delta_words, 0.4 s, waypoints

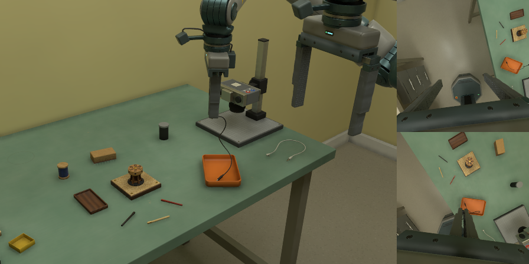R 55 473 1046, 0 100 1, -5 -1 100, 6. L 244 335 752, 0 100 0, -55 0 84, 128. Camera 701, 2 45 89, 100 -3 0

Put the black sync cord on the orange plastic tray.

R right 18 down 141 near 33 ccw 28 close 6 L right 0 tipaway 0
